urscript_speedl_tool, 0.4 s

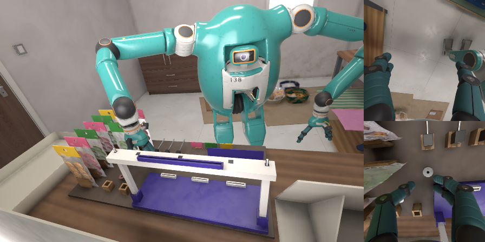R -234 474 530, 0 100 0, 94 0 -33, 36, tips 0 -27 146, 12 26 147, -12 26 147. L 590 709 785, 0 100 0, -100 0 2, 126, tips 0 75 145, 12 -74 147, -12 -74 147. Base. Camera 1298, -9 52 85, 98 18 0

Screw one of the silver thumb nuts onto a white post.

speedl(in_tool([0.009, 0.005, 0.000, 0.00, 0.00, -0.09]), a=5) # right
rq_move(182) # right
set_thumb([0.000, 0.000, 0.000]) # right
set_index([0.000, 0.000, 0.000]) # right
set_middle([0.000, 0.000, 0.000]) # right
speedl(in_tool([0.000, 0.000, 0.000, 0.00, 0.00, 0.00]), a=5) # left
rq_move(0) # left
set_thumb([0.000, 0.000, 0.000]) # left
set_index([0.000, 0.000, 0.000]) # left
set_middle([0.000, 0.000, 0.000]) # left
set_base([0.000, 0.000, 0.000])
